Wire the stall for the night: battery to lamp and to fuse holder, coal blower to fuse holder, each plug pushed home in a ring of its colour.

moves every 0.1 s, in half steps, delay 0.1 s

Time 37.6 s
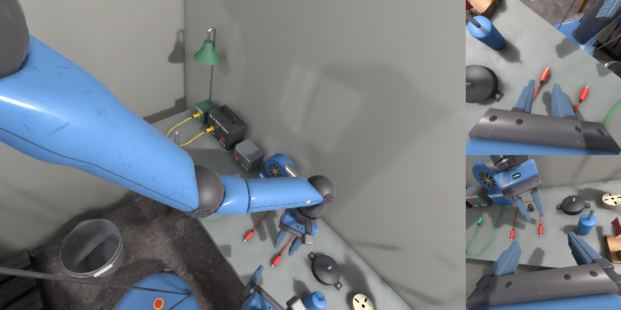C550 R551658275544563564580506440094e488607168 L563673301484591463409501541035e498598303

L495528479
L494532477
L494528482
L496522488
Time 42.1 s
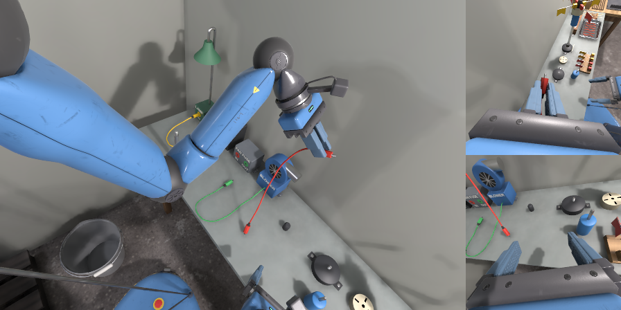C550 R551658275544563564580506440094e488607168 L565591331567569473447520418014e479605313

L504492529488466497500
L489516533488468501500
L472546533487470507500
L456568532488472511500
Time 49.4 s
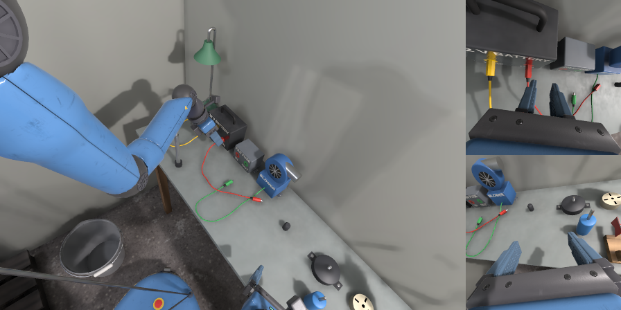C550 R551658275544564564580506440094e488607168 L508663393553585503549472418029e456610315

L538478443499530478503
L539480445502530479500
L541484448505528479500
L541488448506528478500
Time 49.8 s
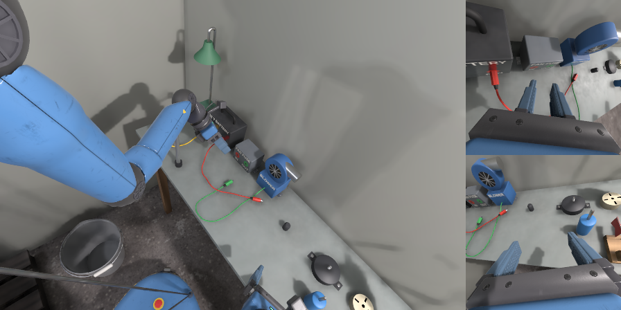C550 R551658275544564564580506440094e488607168 L515659383564577492528467410029e455611311

L540492449508530480500
L538498450510530483500
L538504450511530485500
L536508451511530485500
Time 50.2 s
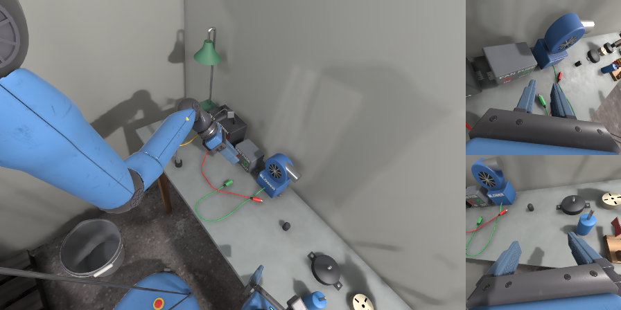C550 R551658275544564564580506440094e488607168 L525657370572567480499471404032e455612307

L532512455512530486500
L529518454513530488500
L527524458516530488500
L522530462516530488500
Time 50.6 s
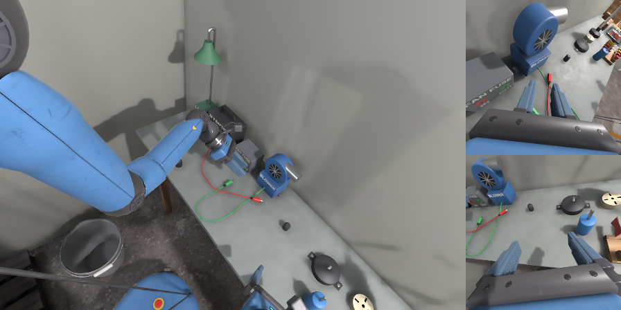C550 R551658275544564564579506440094e488607168 L532661360572562469475482405032e456612306

L517534468515530489500
L512536472513528488500
L508532480512522489500
L503524488509514491500
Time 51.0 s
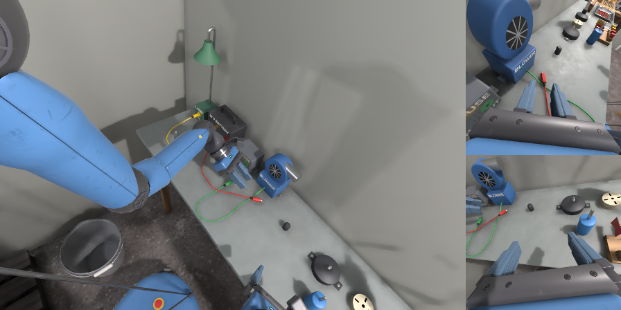C550 R551658275544564564580506440094e488607168 L535669353570560460454496412032e458611308

L501512494504508495500
hold
L499500498
hold
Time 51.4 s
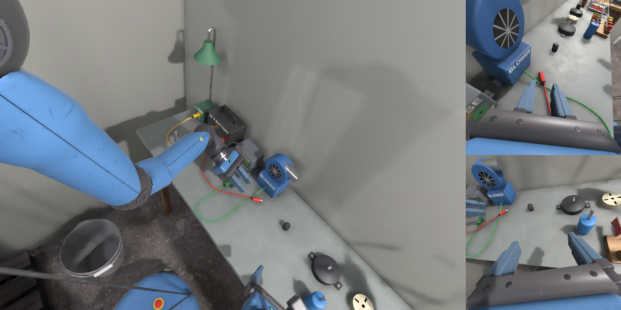C550 R551658275544564564580506440094e488607168 L536671352570558458449500414032e459611309

L500500500
L508502497
L517508490500502500500
L533514481
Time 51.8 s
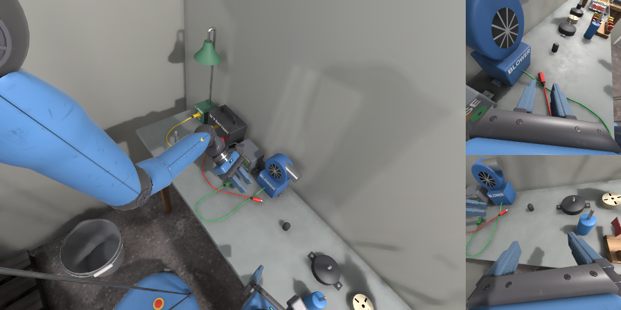C550 R551658275544564564580506440094e488607168 L537671351570558458449500414032e459611309

L547520473501502502500
L544524473501504502500
L529526482
L516526491
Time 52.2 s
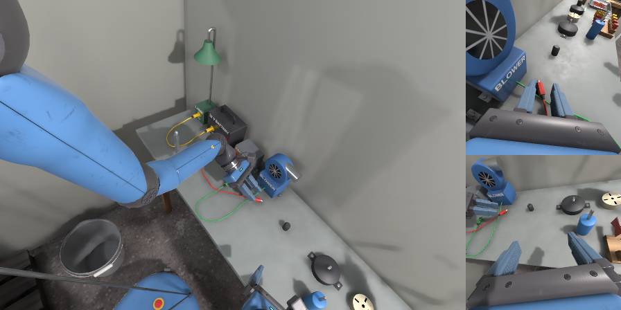C550 R551658275544564564579506440094e488607168 L546676346568559457447500415032e463610311

L506520498
L502512499
hold
L499502498500500500500
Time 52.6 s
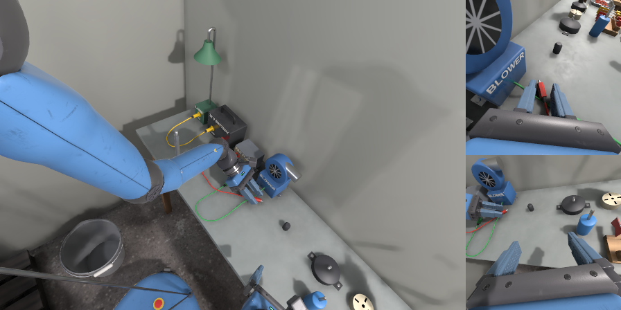C550 R551658275544564564580506440094e488607168 L547680345568559457447500415032e465609313

L499500498500500500468
hold
hold
hold
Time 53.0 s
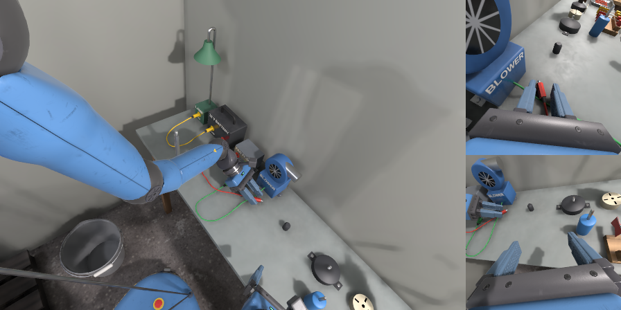C550 R551658275544564564580506440094e488607168 L547680345569559457447500415032e465609312

hold
hold
L500500500
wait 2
L500492500
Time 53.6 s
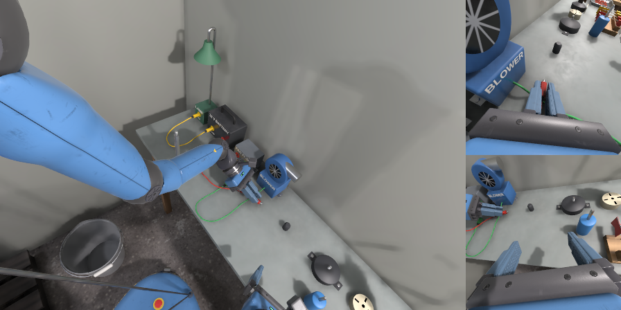C550 R551658275544564564580506440094e488607168 L547680345568559457447500415014e465609312

L500484500500498500500
L503472500500492500500
L504462502501486502500
L502456503503478500500
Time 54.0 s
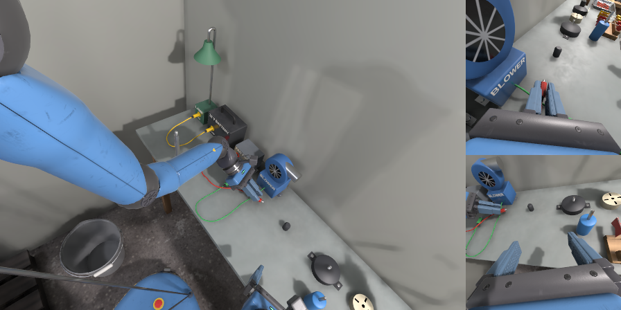C550 R551658275544564563580506440094e488607168 L547676345570559460450500413014e463610310

L499454506502472499500
L491448509500468497500
L484442512499466496500
L476440518498466494500
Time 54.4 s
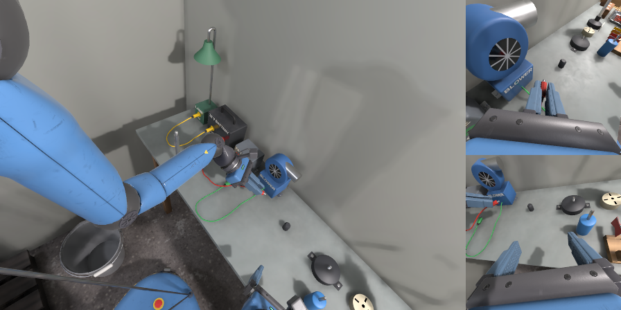C550 R551658275544564564580506440094e488607168 L546665347577559477470501405014e456613299

L471438521500466493500
L468442523499466491500
L464450529497468492500
L462466543499468496500
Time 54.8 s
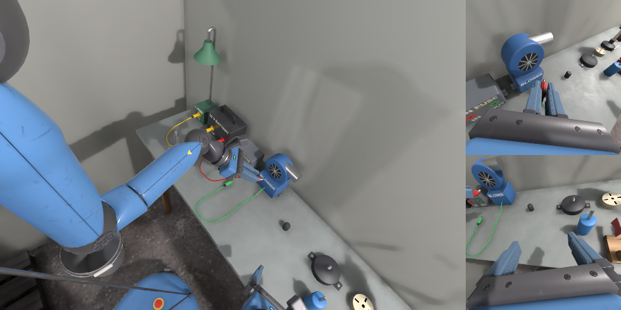C550 R551658275544564564580506440094e488607168 L539652351583555497496500400014e447613288

L459486557501466502500
L459512567501466504500
L460532571500468507500
L459546562499468508500
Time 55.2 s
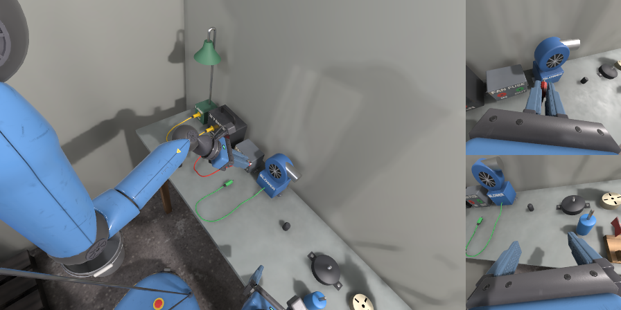C550 R551658275544564564580506440094e488607168 L530651364581556517521501402014e445613283

L459552549497466507500
L463552537498466504500
L468550531500466503500
L474548529500466500500
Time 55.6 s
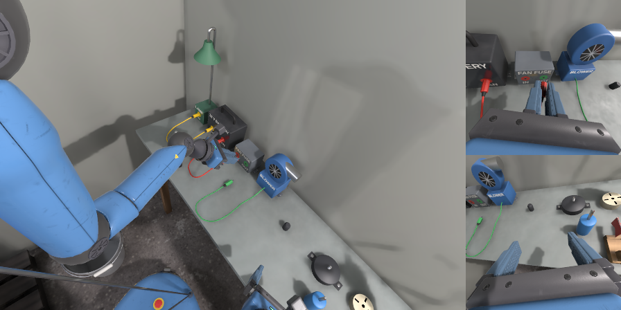C550 R551658275544564564580506440094e488607168 L522662375572559536544500410014e446613283

L483544532500468497500
L495534531502476496500
L506524525502484499500
L508514519500492500500
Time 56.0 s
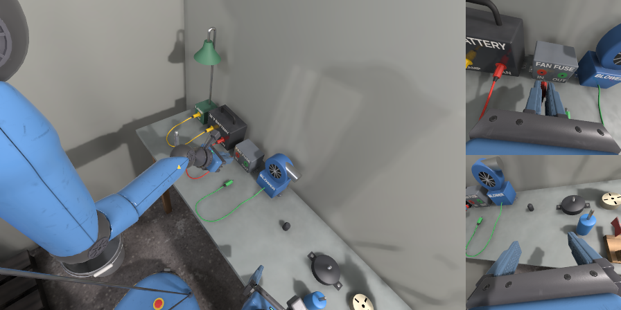C550 R551658275544564564580506440094e488607168 L520671381564558550562500421014e446613284

L507506510
L505500504
hold
hold
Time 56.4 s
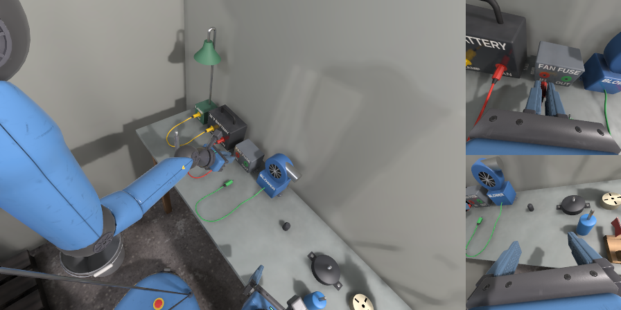C550 R551658275544564564580506440094e488607168 L521672383563558552564500423014e447613287

hold
L504500505502500499500
L507500507
L510500507
L509498509
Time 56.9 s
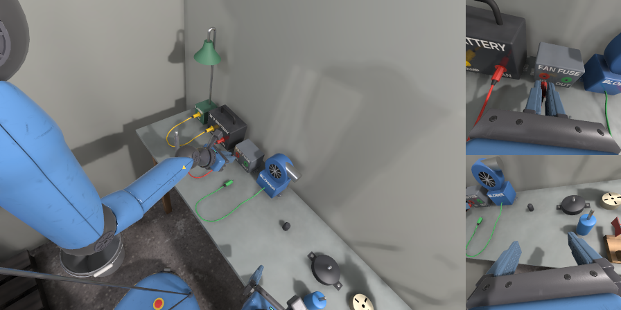C550 R551658275544564564580506440094e488607168 L522672384564557552563500423014e447613287

L507498507
L507498507
L509500506
L511500509
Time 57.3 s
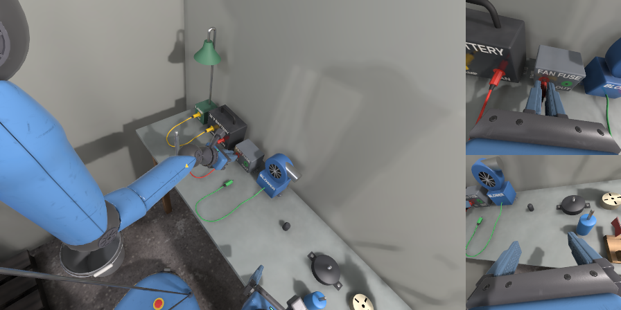C550 R551658275544564564580506440094e488607168 L523672386563557552564500423014e448613289

L515500511
L517500513
L519498516
L521498519502500499500
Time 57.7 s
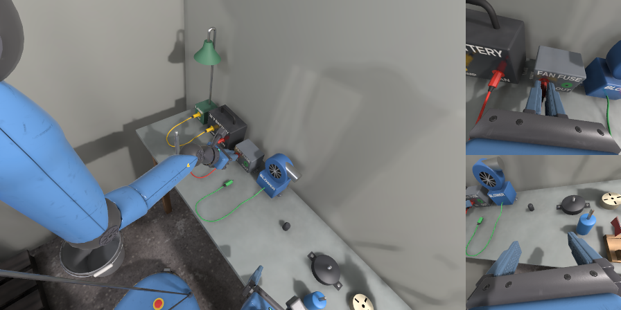C550 R550658274544564564580506440094e488607168 L524672386563558552564500423014e449613291

L524498520
L520498518
L521498519
L520498518
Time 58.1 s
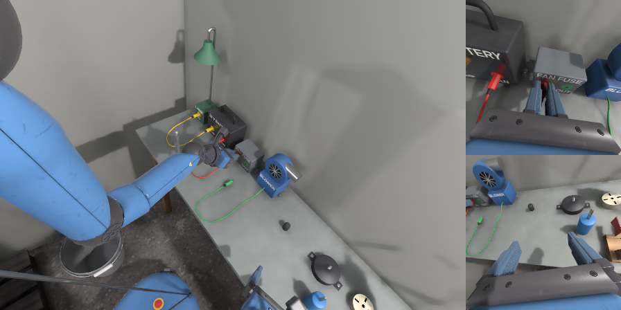C550 R550658274544563564580506440094e488607168 L525672387562559552564500423014e450613292

L513498511
L505498504
L505498504
hold
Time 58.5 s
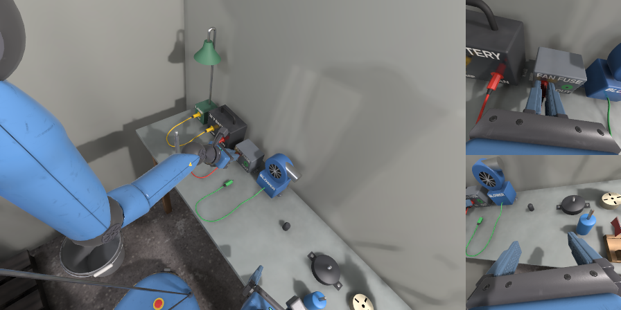C550 R551658275544564564579506440094e488607168 L525672387563558552564500423014e450613291

hold
hold
L503498500
L499498498
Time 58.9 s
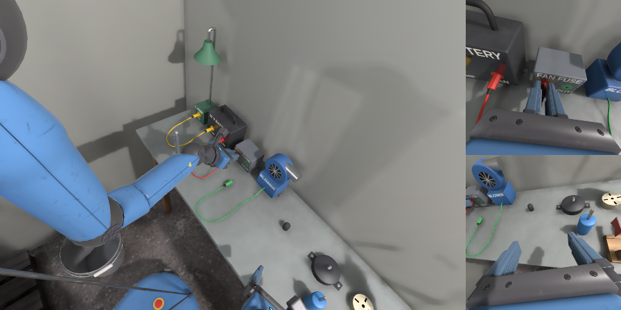C550 R551658275544564564579506440094e488607168 L525672387563558552564500423014e450613291

hold
hold
hold
hold
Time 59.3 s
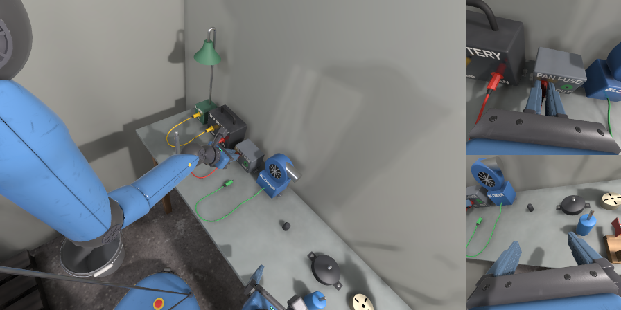C550 R551658275544564563579506440094e488607168 L525672387563557552564500423014e449613291

L498498497500500500515
hold
hold
hold
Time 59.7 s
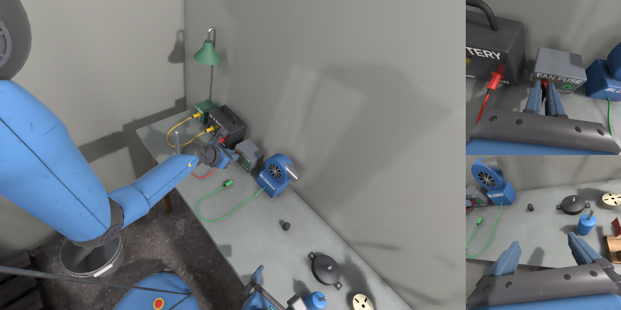C550 R551658275544564563579506440094e488607168 L525672387563557552564500423014e449613291

hold
hold
hold
hold
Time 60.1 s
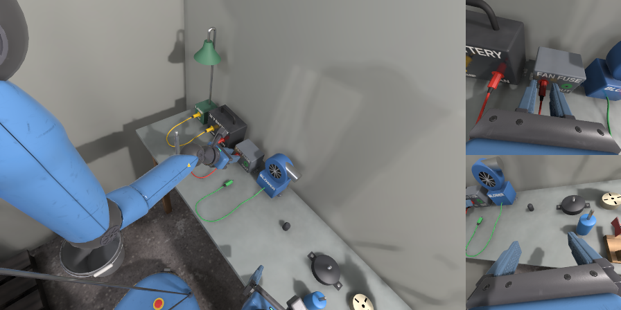C550 R551658275544564564580506440094e488607168 L525672386563557552564500423029e449613290

L500498500
L495488496
L489476488
L484470475
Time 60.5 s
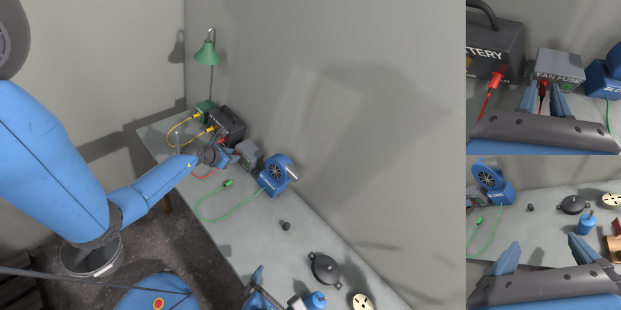C550 R551658275544564563580506440094e488607168 L524671386563557552564500423029e449613290

L482470461
L486482443
L489500427
L487518418
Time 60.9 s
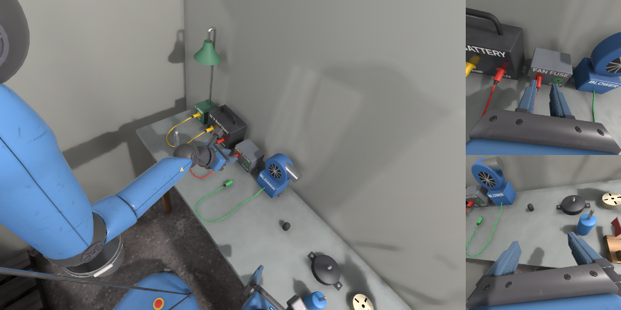C550 R551658275544564564580506440094e488607168 L521665378563557552564500423029e443613281

L483530419
L476534426
L470532438
L475524459
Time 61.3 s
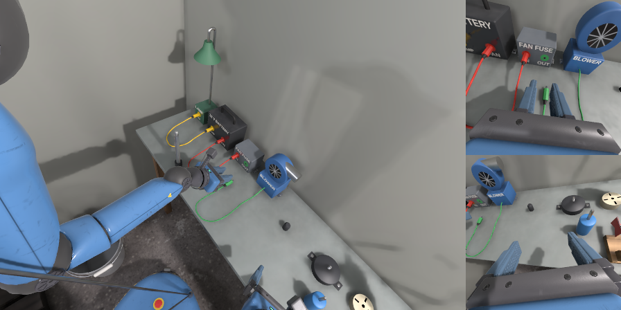C550 R551658275544564564580506440094e488607168 L517671361563557553564500423029e433610271

L484514477500498500500
L493504490
hold
hold
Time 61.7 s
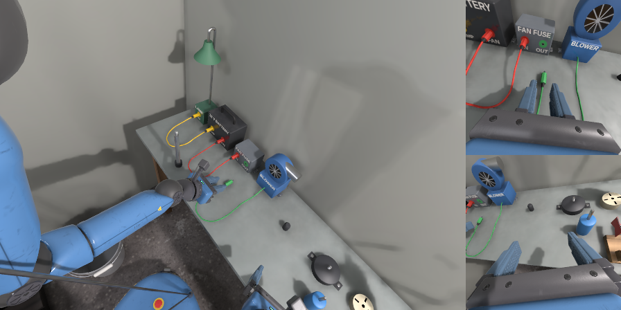C550 R551658275544564564580506440094e488607168 L513674354563557553565500424029e429608267

L500500500
L501500502
L510504507500502500500
L522506516500502500497
L532510527500504500500
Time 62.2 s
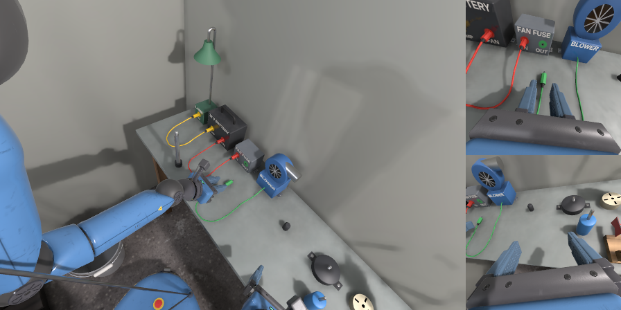C550 R551658275544564564580506440094e488607168 L514674355563557553564500423029e430608268

L537514530
L526518523498502501500
L514522512498502501500
L505520504
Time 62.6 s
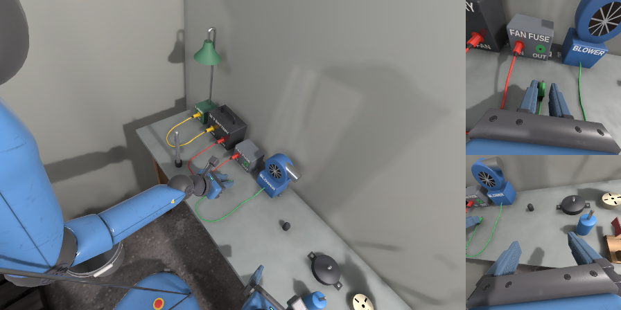C550 R551658275544564563579506440094e488607168 L521677360564557551562500422026e436611275

L501512502
L500506500
hold
hold
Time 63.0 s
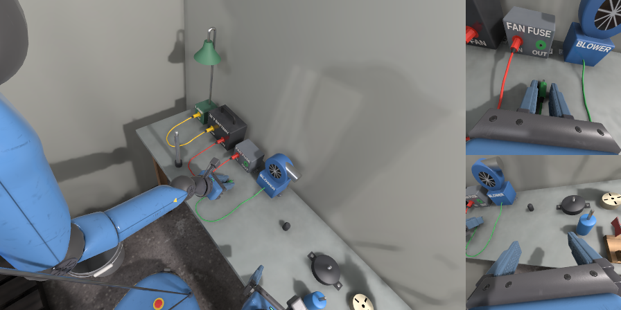C550 R551658275544564564580506440094e488607168 L521681361564558551562500422026e437611277

L499500498500500500474
hold
hold
hold
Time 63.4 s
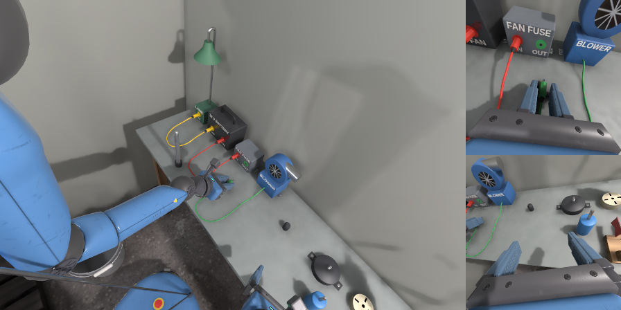C550 R551658275544564564580506440094e488607168 L521681361564558551562500422026e437611277

hold
hold
hold
hold
L501492502
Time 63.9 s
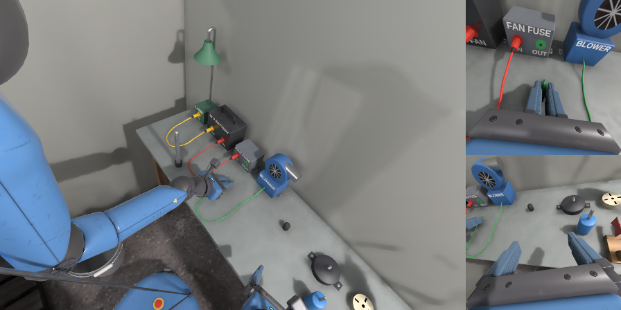C550 R551658275544564564580506440094e488607168 L521681361564558551562500422013e437611277

L504484505499500498500
L508472514496500495500
L513464525493500493500
L520468538489498491500
